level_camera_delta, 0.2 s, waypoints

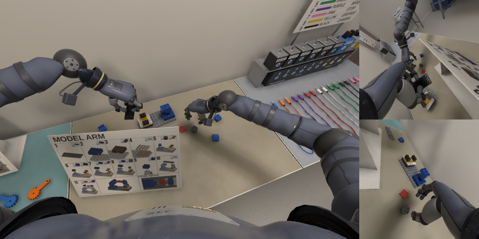R 72 599 385, 0 100 0, -84 0 55, 42, tips 15 19 124, 24 75 125, 6 75 125, -10 40 66, -21 39 60. L -182 446 321, 0 100 -1, -100 0 -2, 7, tips 18 -31 107, 18 -62 108, 6 -45 63, -10 -43 56, -22 -42 51. Base. Head 2 57. Camera 691, 0 84 54, 100 0 0

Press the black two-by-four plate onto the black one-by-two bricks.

R500500499500501500501t500500500i500501500m500500500r500500500l500500500 L499542533501483500493t501491495i502510495m500500500r500501500l500500500
